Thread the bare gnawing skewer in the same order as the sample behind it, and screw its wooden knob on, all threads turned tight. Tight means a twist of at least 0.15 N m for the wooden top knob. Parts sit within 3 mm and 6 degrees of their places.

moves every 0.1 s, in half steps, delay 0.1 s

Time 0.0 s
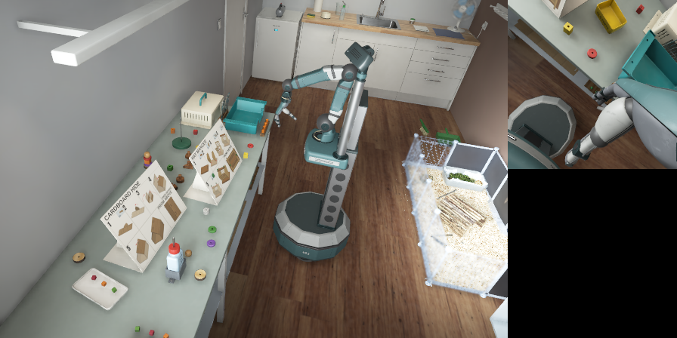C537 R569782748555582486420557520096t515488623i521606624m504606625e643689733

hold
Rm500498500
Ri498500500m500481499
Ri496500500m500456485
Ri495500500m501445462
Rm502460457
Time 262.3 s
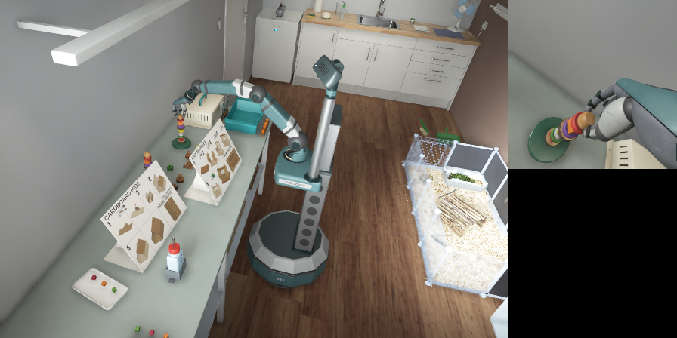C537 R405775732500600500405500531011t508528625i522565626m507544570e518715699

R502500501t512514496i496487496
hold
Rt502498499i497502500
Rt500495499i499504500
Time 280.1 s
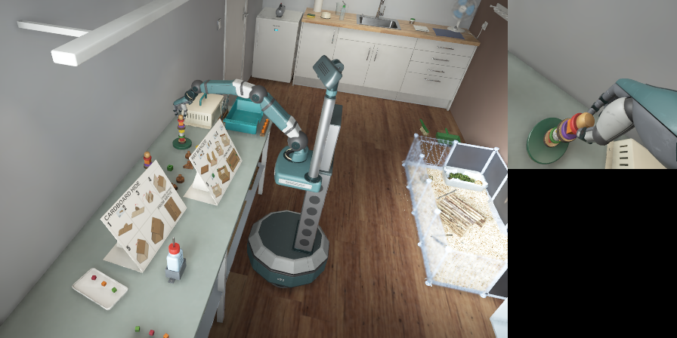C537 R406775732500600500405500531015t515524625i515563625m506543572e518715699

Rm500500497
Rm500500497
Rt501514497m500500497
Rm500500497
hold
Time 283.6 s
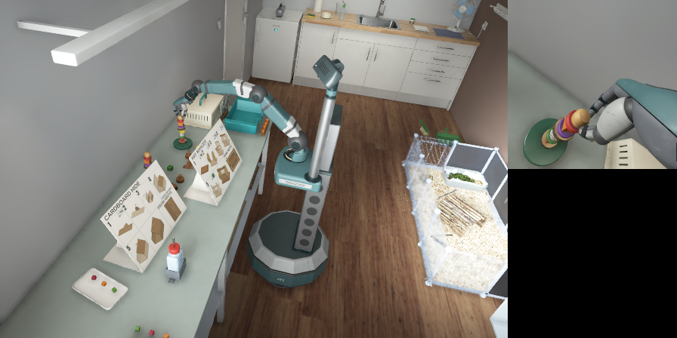C537 R406775732500600500405500531012t514525624i516560625m506544570e518715699

Rt501497500i501506500
Rt494502500i507502500
Rt487506500i513497500
Rt485509500i515494500
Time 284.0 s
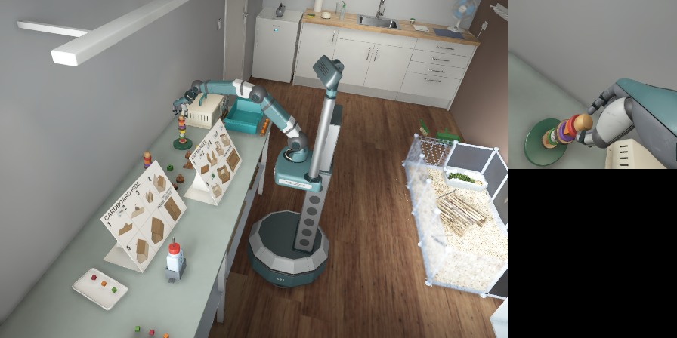C537 R405775731500600500405500531023t511517625i520567625m506544570e518715699

Rt491510500i509493500
Rt500511500i500490499
Rt508514499i494486497
Rt511515498i492486495
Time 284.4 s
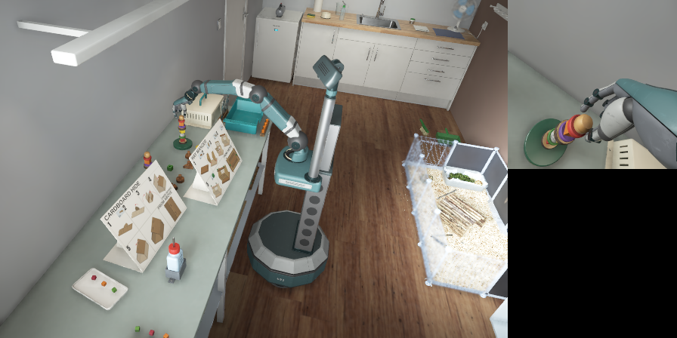C537 R405775732500600500405500531007t500528625i530557625m506544570e518715699

Rt512510499i494491496
Rt512509499
Rt513509498i495492496
Rt514510498i494492496
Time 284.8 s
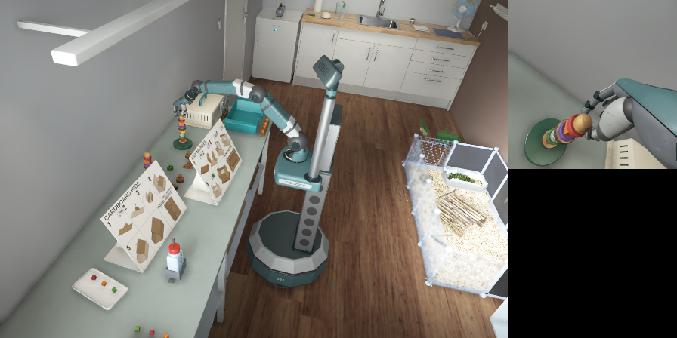C537 R405775732500600500405500531006t502529624i527556625m506544570e518715699

Rt515510498i494492496
Rt514510497i494492496
Rt513510497i495492497
Rt511510497
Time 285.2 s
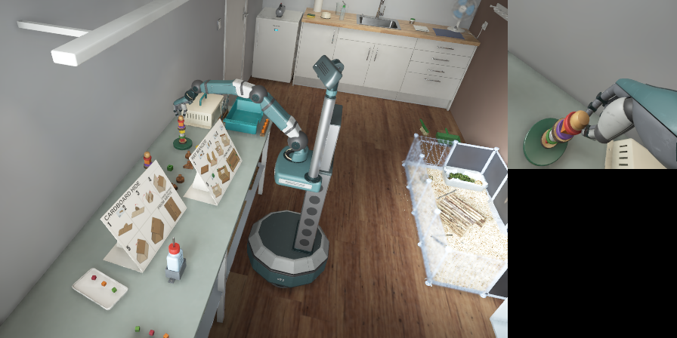C537 R405775732500600500405500531003t513531623i519555623m506544570e518715699

hold
Rt501489502i497512503
Rt500485502i497516503
hold
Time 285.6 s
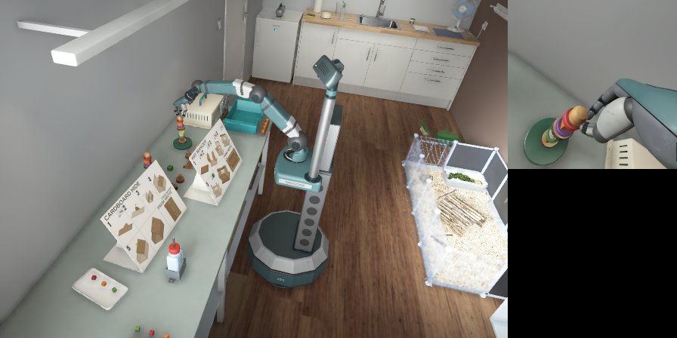C537 R405775732500600500405500531012t514525624i516561625m506544570e518715699

Rt497494500i505506500
Rt491504500i512500500
Rt485508500i515495500
Rt487510500i511493500
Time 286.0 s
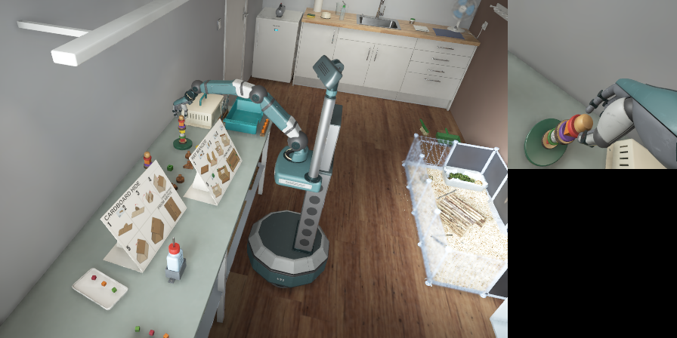C537 R405775731500600500405500531019t505520625i527565625m506544570e518715699

Rt496511500i504491499
Rt505513499i496488497
Rt510515498i492486496
Rt513510499i494490497
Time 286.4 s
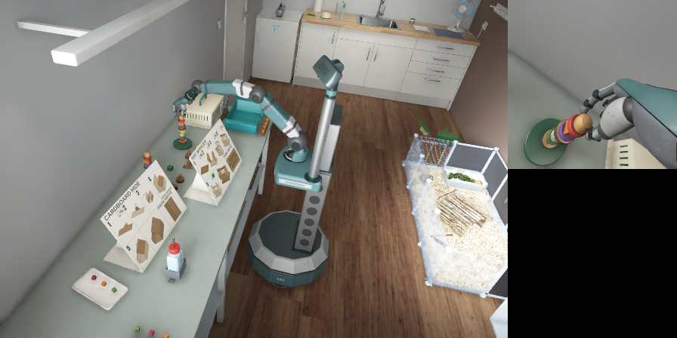C537 R406775732500600500405500531004t501530625i529555624m506544570e518715699

Ri494491497
Rt513509499
Rt514509498i494492496
Ri494492496
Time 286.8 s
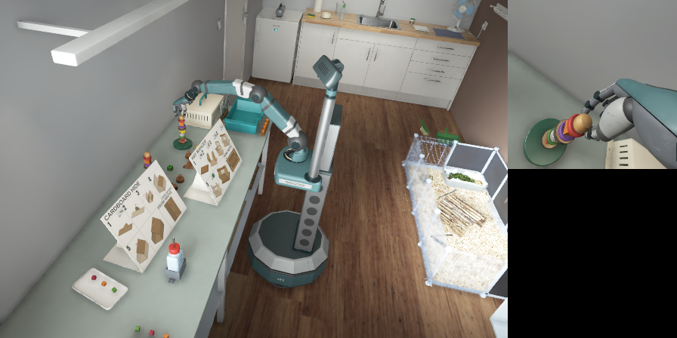C537 R405775732500600500405500531006t504529624i526556625m506544570e518715699

Rt514510497i494492495
Rt513510497i494492496
Rt512510497
Ri498494498
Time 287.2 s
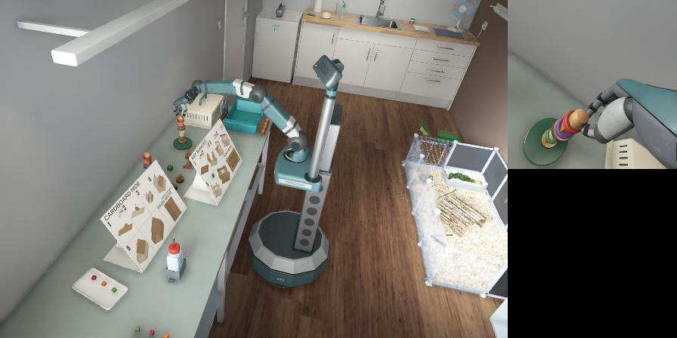C537 R405775732500600500405500531001t514533623i518554622m506544570e518715699

Rt503491502i497510503
Rt501486502i497514503
Rt501486502i497514503
Rt499493500i502507500
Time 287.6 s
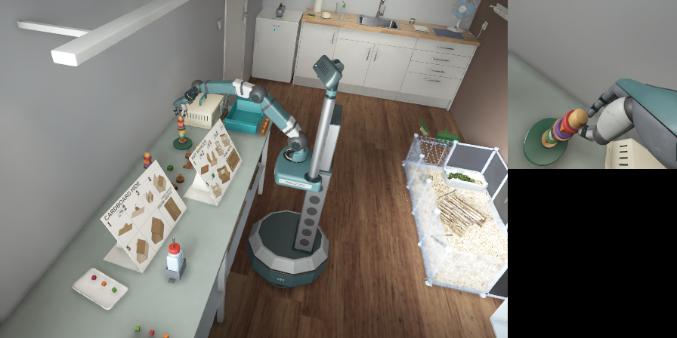C537 R406775732500600500405500531020t513519625i515565625m506544570e518715699

R498500499t493501500i509502500
Rt486506500i514497500
Rt485509500i514494500
Rt493510500i508492500
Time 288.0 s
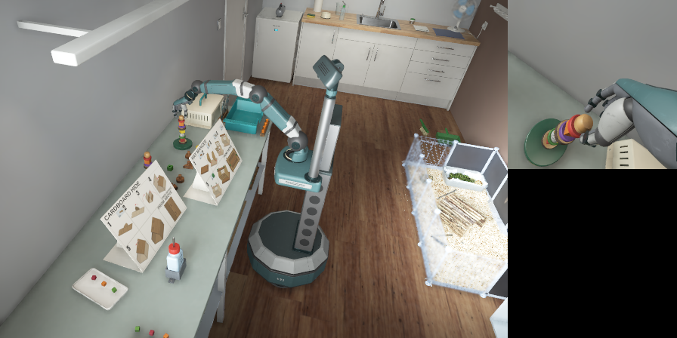C537 R405775731500600500405500531017t501522625i529564625m506544570e518715699

Rt502512499i499489498
Rt510515498i493486496
Rt511514498i492486495
Rt512509500i494491497
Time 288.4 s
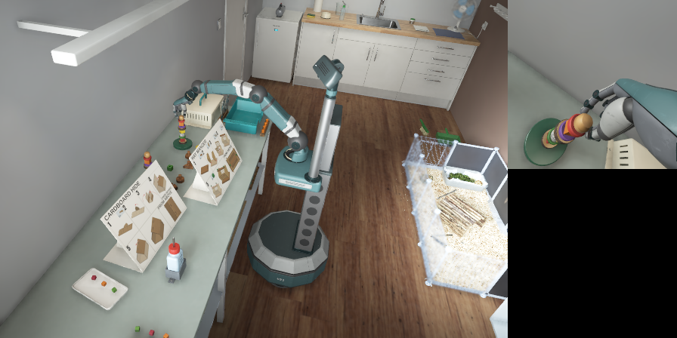C537 R405775732500600500405500531005t501530624i529555624m506544570e518715699

Rt512509499
Rt513509498i494492496
Rt514510498i493492496
Rt515510498i493492496
Rt514510497i494492496
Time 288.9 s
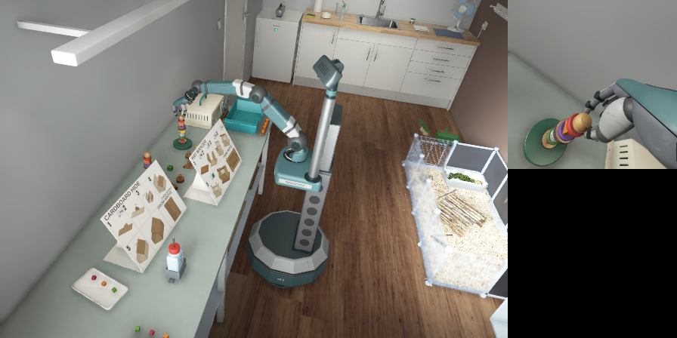C537 R405775732500600500405500531006t505529624i523557625m506544570e518715699

Rt512510497i496492497
Rt510509497
hold
Rt501488502i497513503
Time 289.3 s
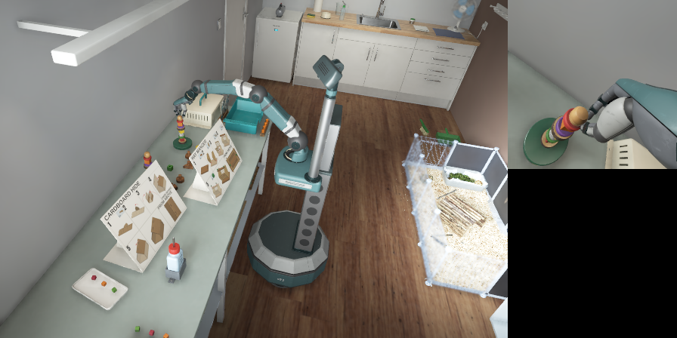C537 R405775732500600500405500531000t516535623i518552622m506544570e518715699

Rt500484502i497517503
Rt499486501i499514502
Rt495494500i506506500
Rt489504500i512499500
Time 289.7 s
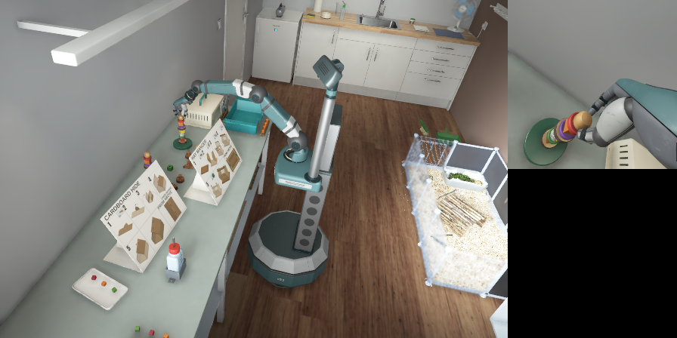C537 R405775732500600500405500531022t514518624i516567625m506544570e518715699

Rt485508500i515494500
Rt489510500i510493500
Rt498511500i502491499
Rt507514499i495487497
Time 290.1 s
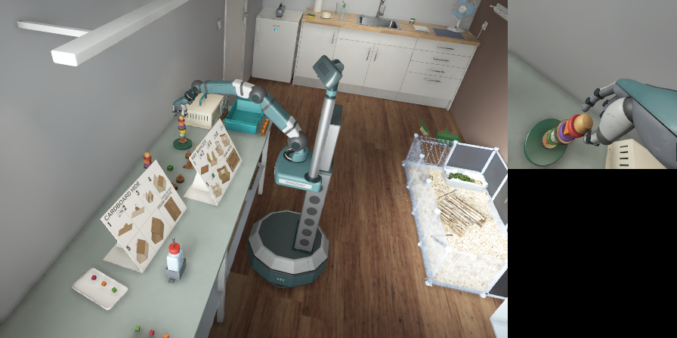C537 R405775731500600500405500531012t499525625i531561625m506544570e518715699

Rt510515499i492486496
Rt512510499i494491497
Rt512509499
Ri495492496
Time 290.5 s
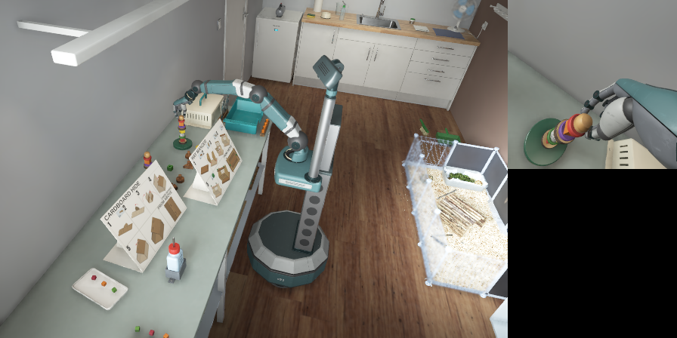C537 R405775732500600500405500531005t502529624i527556625m506544570e518715699

Rt513509498i494492496
Rt515510498i494492496
Rt514510497i494492496
Rt514510497i495491496
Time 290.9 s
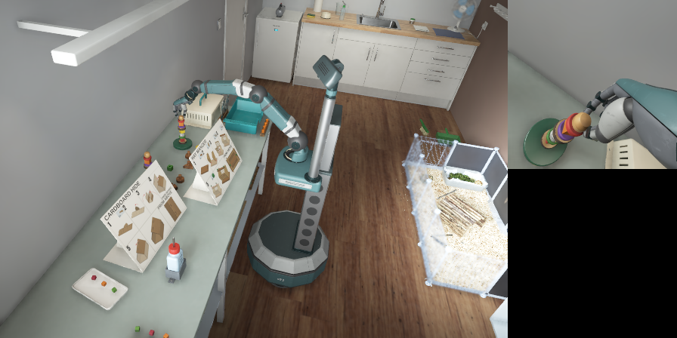C537 R405775732500600500405500531006t508529624i521557624m506544570e518715699

Rt511510497i496492497
Rt508509497
Rt502490502i497511503
Rt501486502i497515503
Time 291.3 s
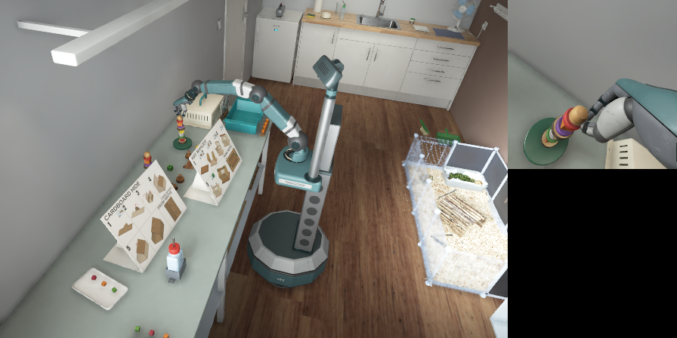C537 R405775732500600500405500531001t516533623i517554623m506544570e518715699

Rt501486502i498514503
Rt498493500i503507500
Rt492502500i510501500
Rt486507500i515496500
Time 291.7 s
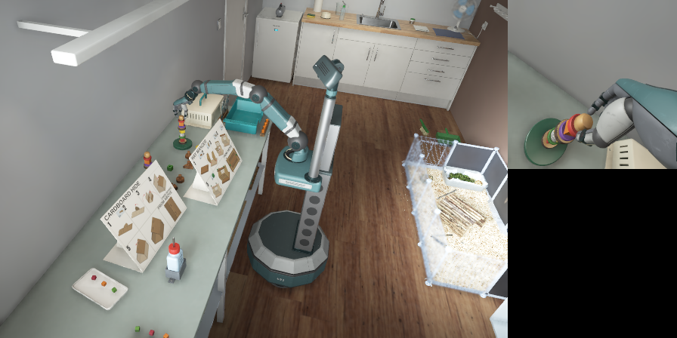C537 R405775731500600500405500531023t511518625i519567625m506544570e518715699

Rt486509500i513493500
Rt494510500i506492499
Rt504512500i498489498
Rt510515498i493486496
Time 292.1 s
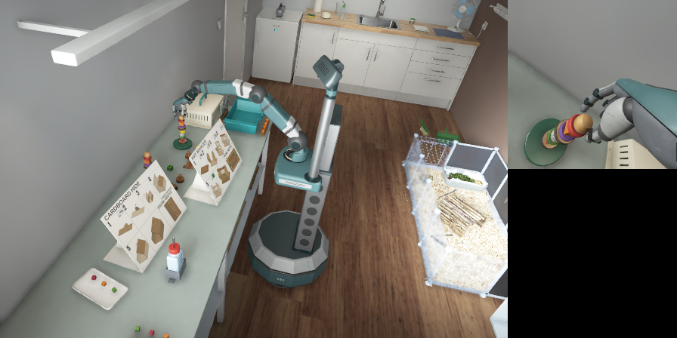C537 R405775731500600500405500531007t500528625i531557625m506544570e518715699

Rt513510499i493489497
hold
Rt512509499i494491496
Rt512509499i494491496
Rt514510498i494492496
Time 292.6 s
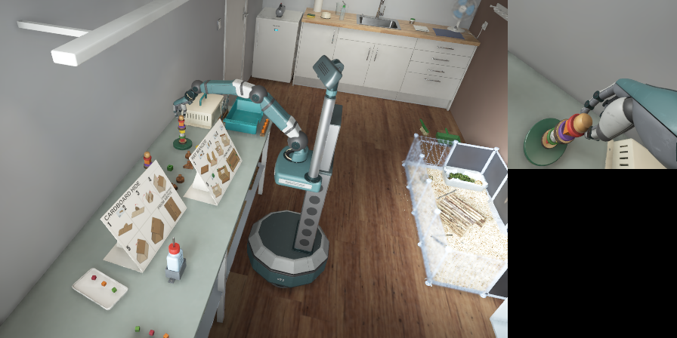C537 R405775732500600500405500531006t502529624i527556625m506544570e518715699

Rt515510498i494492496
Rt514510497i494491496
Rt512510497i495491496
Rt510509497i497492497
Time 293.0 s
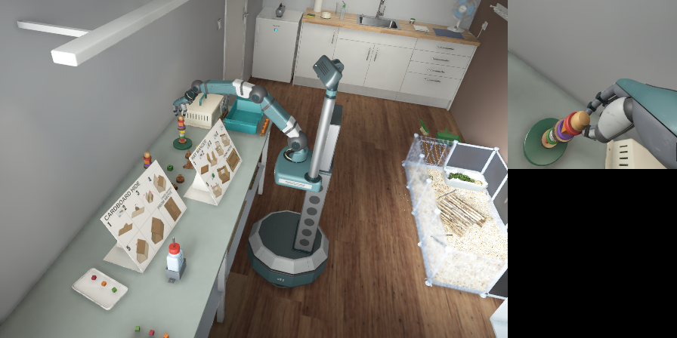C537 R405775732500600500405500531003t511531624i520555624m506544570e518715699

Rt502492501i497509502
Rt500487502i498513503
Rt500486501i499514502
Rt500493500i502508500
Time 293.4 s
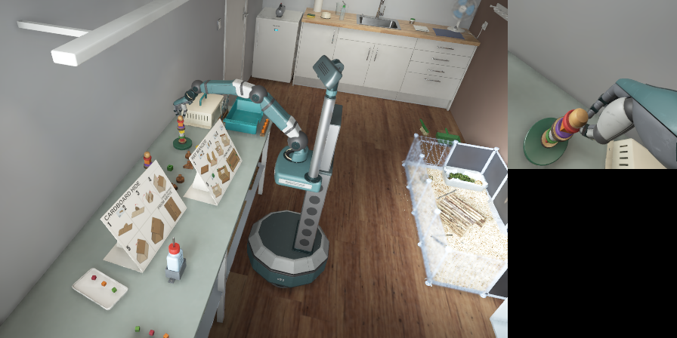C537 R405775732500600500405500531015t512523625i516562625m506544570e518715699

Rt495501500i508502500
Rt489505500i513497500
Rt486508500i513494500
Rt492509500i508493500
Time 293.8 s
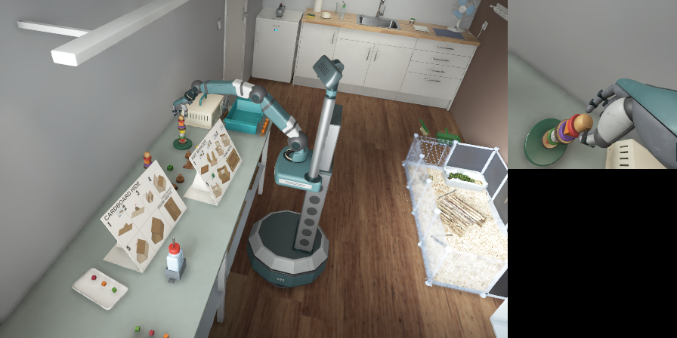C537 R405775731500600500405500531019t504521625i527565625m506544570e518715699

Rt501511500i500490499
Rt508514499i493487497
Rt511514499i492486496
R500500500t511509500i494491497
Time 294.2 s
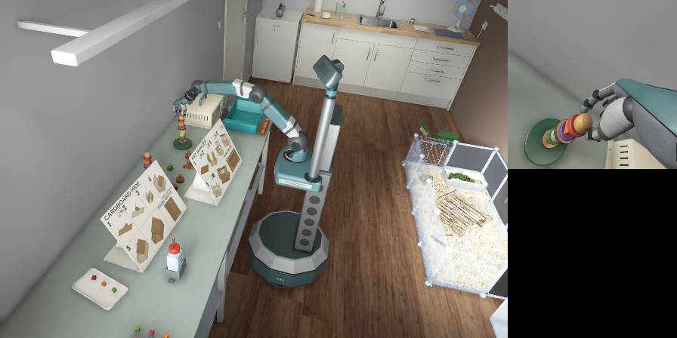C537 R405775732500600500405500531005t501530625i529556625m506544570e518715699

Rt511509500
Rt511509499
Rt512509499
Ri495491496
Rt512509499
hold
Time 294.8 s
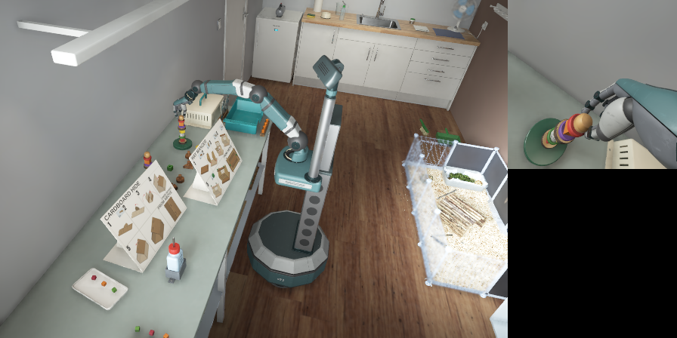C537 R405775732500600500405500531006t503529625i526557625m506544570e518715699

Rt512509498i497491496
hold
Rt500497500i501504500
Rt498494501i503507501
hold
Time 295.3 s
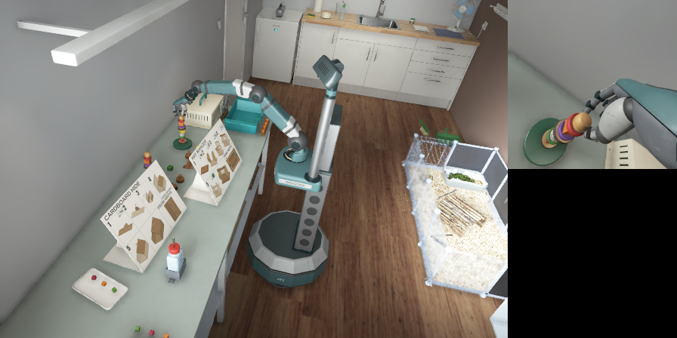C537 R405775732500600500405500531010t502526624i526560625m506544570e518715699

Rt499497500i504503500
Rt497501500i504499500
Rt496503500i504497500
Rt497504500i502497500
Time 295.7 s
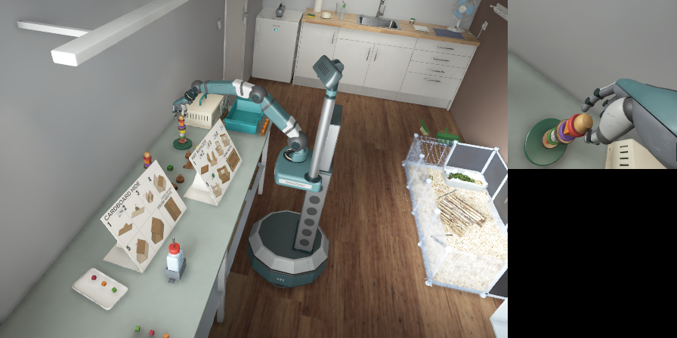C537 R405775731500600500405500531013t499525625i532562626m506544570e518715699

Rt502506500i499494499
Rt507511499i494490497
Rt511514499i492486496
Rt512509500i493490497
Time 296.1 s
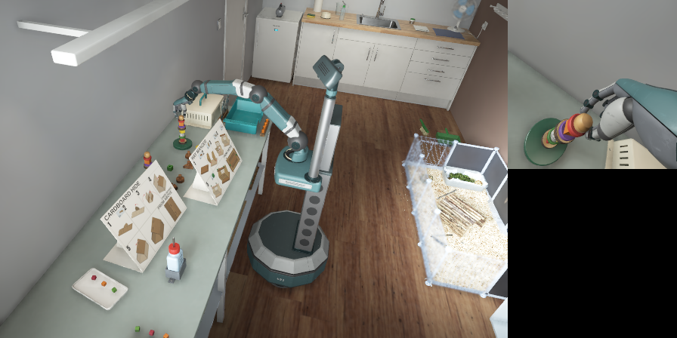C537 R405775732500600500405500531004t501531624i529556625m506544570e518715699

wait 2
Ri496491496
Rt511509499
hold
Rt512509499
hold
